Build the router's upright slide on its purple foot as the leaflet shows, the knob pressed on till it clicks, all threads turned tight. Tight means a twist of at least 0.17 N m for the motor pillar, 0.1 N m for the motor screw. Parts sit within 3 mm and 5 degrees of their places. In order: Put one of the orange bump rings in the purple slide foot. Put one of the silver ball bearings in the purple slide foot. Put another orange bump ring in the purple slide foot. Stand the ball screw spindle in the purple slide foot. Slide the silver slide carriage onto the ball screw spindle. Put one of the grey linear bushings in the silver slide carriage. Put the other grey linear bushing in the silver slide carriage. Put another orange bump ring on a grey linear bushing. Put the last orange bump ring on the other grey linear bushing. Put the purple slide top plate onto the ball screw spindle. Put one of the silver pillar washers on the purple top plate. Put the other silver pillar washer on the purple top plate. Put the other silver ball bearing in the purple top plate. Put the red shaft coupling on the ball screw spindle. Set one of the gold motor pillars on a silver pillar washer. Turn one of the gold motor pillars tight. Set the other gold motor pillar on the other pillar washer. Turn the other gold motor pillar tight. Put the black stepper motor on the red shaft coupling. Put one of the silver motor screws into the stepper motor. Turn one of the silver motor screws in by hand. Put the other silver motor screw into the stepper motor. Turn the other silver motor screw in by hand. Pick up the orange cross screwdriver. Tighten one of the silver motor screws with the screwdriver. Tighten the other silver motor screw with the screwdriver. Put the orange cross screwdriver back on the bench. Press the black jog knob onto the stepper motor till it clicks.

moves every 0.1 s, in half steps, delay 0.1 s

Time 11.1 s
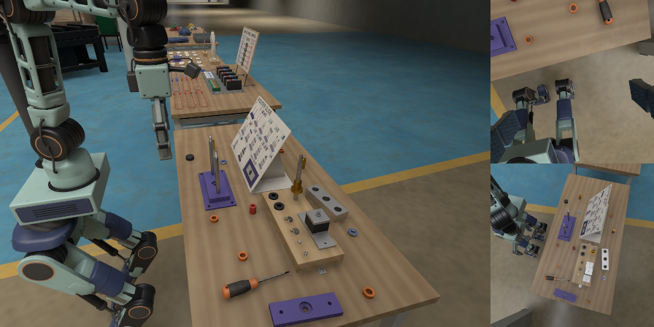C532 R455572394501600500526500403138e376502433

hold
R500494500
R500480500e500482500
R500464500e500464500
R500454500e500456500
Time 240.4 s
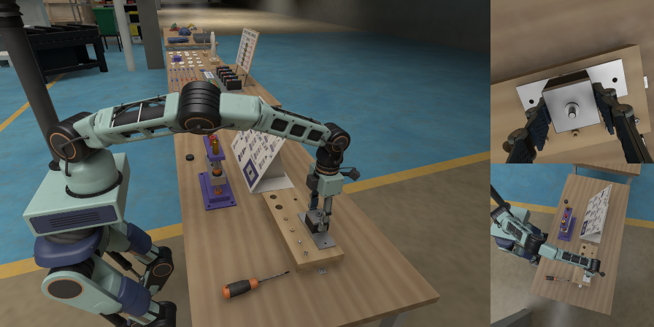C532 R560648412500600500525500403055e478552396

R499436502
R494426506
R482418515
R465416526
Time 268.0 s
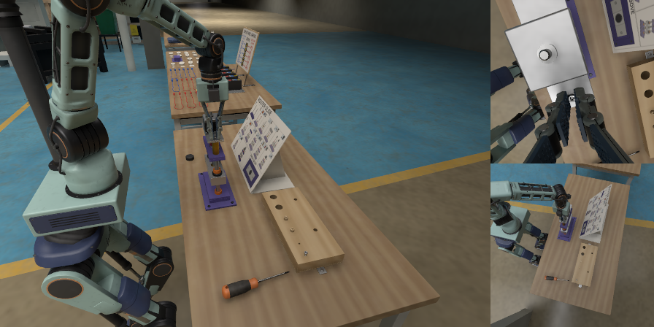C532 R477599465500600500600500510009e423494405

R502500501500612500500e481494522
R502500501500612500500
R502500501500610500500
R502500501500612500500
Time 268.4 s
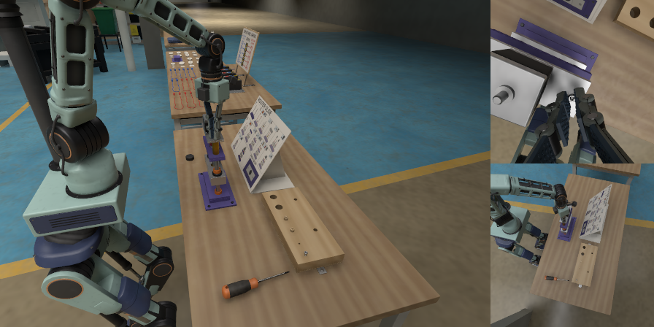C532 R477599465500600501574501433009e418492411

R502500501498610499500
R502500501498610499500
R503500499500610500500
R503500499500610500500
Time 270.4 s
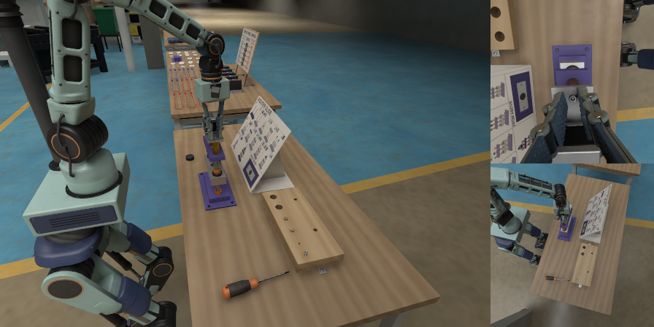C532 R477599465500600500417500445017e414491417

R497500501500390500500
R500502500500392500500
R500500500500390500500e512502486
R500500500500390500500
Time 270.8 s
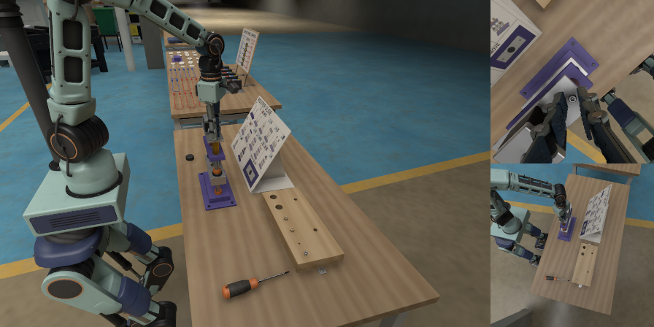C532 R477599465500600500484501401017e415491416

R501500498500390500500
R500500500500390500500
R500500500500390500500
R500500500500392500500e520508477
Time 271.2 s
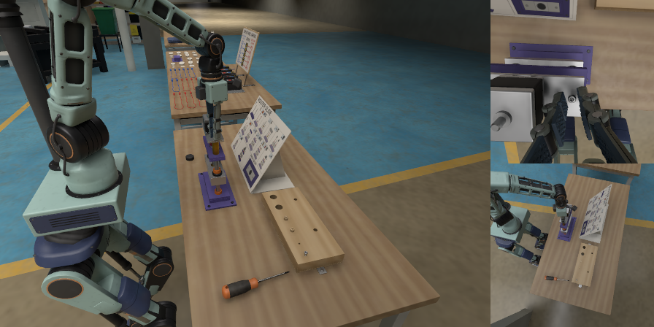C532 R477599465500600501561500421017e417491413

R500500500500390500500
R500500500500390500500
R499500502500390500500
R500500500500390500500e535516462
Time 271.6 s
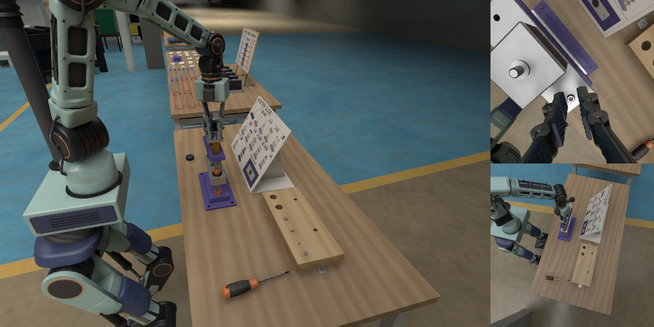C532 R477599465500600501600500491017e421493407

R501500498500390500500
R500500500500390500500
R499500502500392500500
R500500500500390500500e552538451
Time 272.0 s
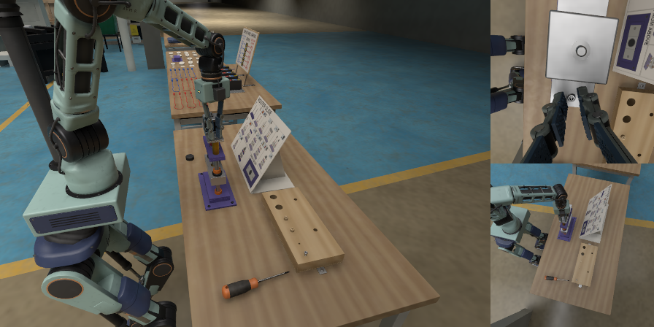C532 R477599465500600501581500559017e429497399

R501502498500390500500
R500502500500392500500
R499502502500390500500
R500502500500390500500
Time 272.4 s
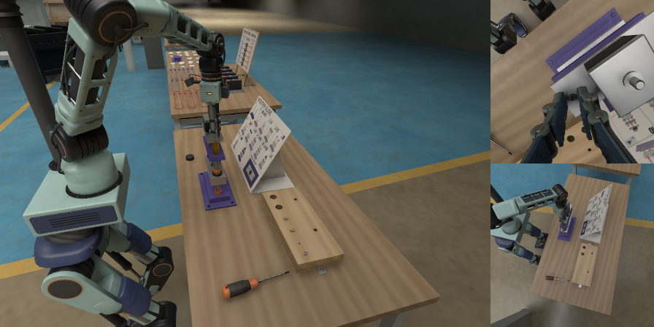C532 R477599465500600500502500600017e440506389

R500502500500398500483
R500502500500436500500
R500502500500482500500
R500502500500542500500
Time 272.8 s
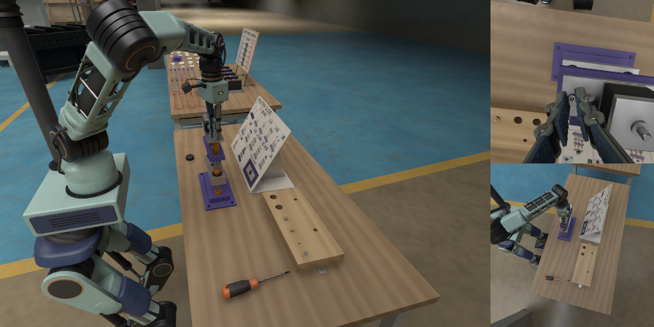C532 R477600465500600501438499579010e449515383

R500502500500588500500
R500502500500608500500
R500502500500610500500
R500502500499610502500
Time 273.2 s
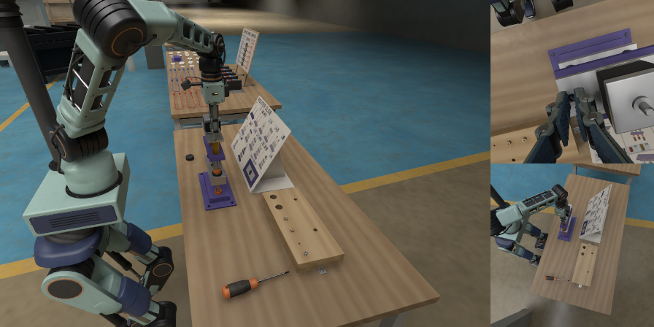C532 R477600465500600501475499597009e443508387

R500502500497612501500
R499502502498610499500
R499502502498608499500e454468545
R499502502500610500500
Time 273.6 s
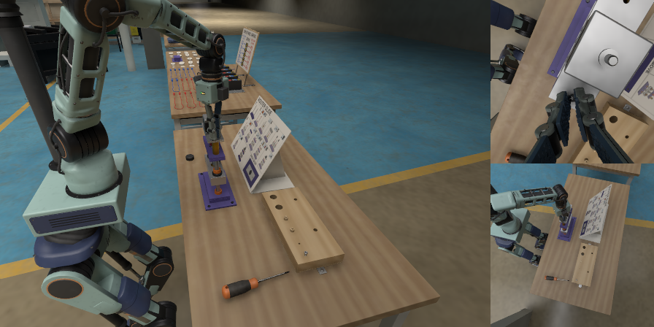C532 R477600465500600501563500578009e431498397

R499502502500612500500
R501502503498610499500
R501500503498608499500
R501500503500610500500e478492527
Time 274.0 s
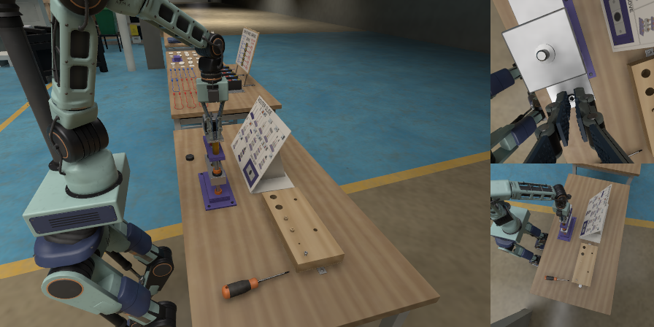C532 R477600465500600500600500507009e423493406

R502500501500610500500
R502500501500608500500
R502500501500610500500
R503500502500610500500
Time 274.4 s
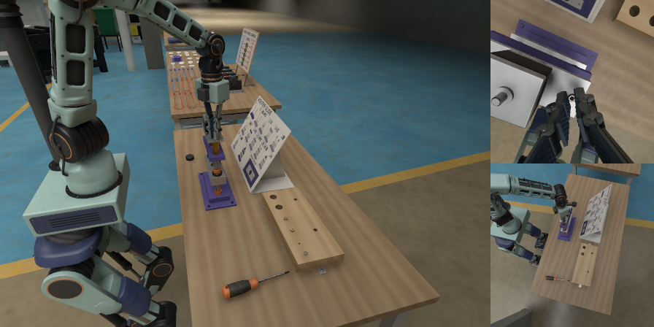C532 R477600465500600500573500432009e418492412

R503500502500612500500
R503500502500612500500
R503500499498610499500
R503500499498610499500e498498503
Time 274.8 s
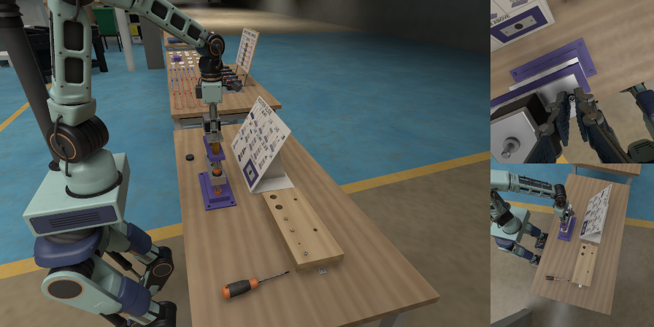C532 R477600465500600501499501400009e416491415

R503500499500610500500
R503500499500612500500
R503500499498610499500
R503500499498610499500
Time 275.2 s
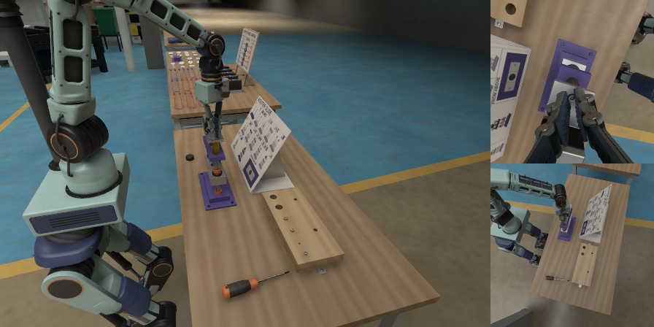C532 R477600465499600501426500433009e415491417

R503500499500602500500
R501500498500562500500
R501500498498522499500
R501500498498504499500
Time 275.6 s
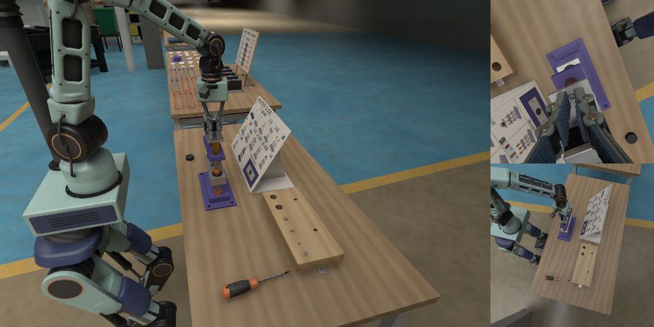C532 R477600465500600501400500494009e414491418

hold
R501500498500500500510
R501500498500498500508
R501500498500490500500
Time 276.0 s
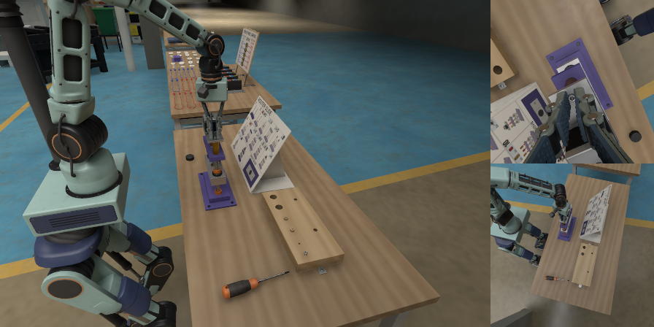C532 R477600465500600501400500496009e414491418

R500500500500452500500
R500500500500412500500
R500500500500394500500
R500500500500390500500e509502489
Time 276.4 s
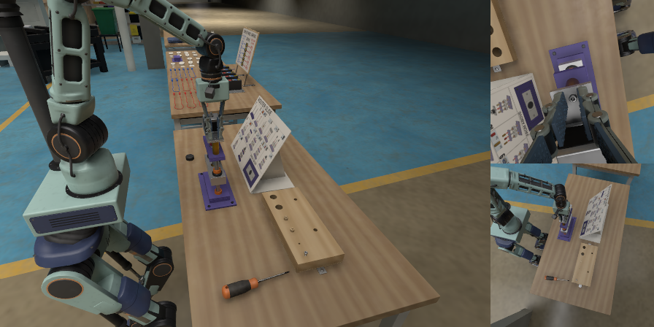C532 R477599465500600501404500472017e414491418

R500500500500390500500
R500500500500392500500
R499500502500390500500
R500500500500390500500
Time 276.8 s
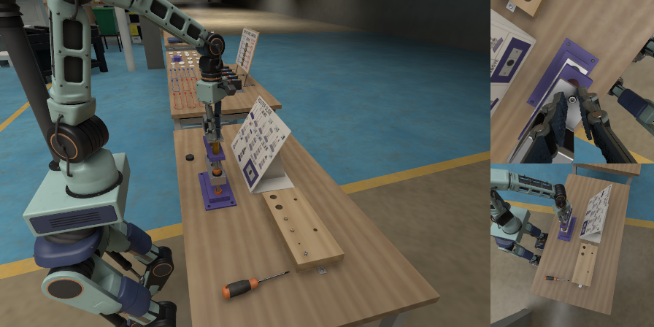C532 R477599465500600501464501407017e415491416

R500500500500392500500e510502485
R500500500500390500500
R500500500500390500500
R500500500500388500500
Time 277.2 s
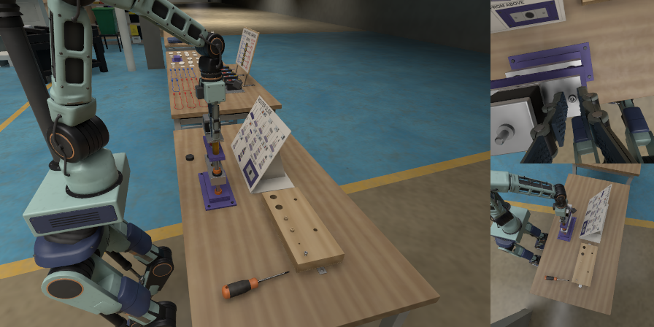C532 R477599465500600501543500410017e417491413

R500500500500392500500
R500500500500392500500e520508477
R500500500500390500500
R500500500500390500500
